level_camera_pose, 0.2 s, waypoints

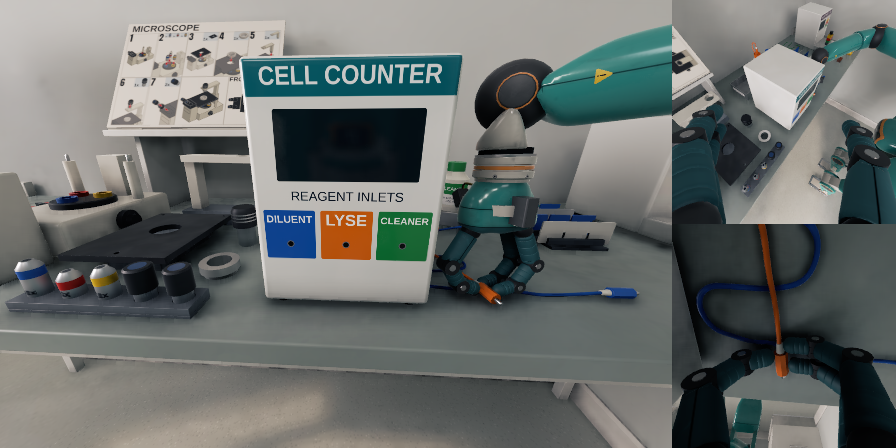R 196 194 273, 2 100 -9, 99 0 15, 10, tips 0 -18 130, 12 7 131, -12 11 130. L -246 -217 201, 69 58 43, 53 0 -85, 126, tips 0 75 145, 12 -74 147, -12 -74 147. Base. Camera 198, 0 33 94, 100 0 0
R549548318502600491599500515010t500500500i500500500m500500500 L439446300569558543553500415126t500500500i500500500m500500500 B500500500

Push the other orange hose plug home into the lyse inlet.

R549539318502600491599500515000t500528479i500478483m500478486 B500501500
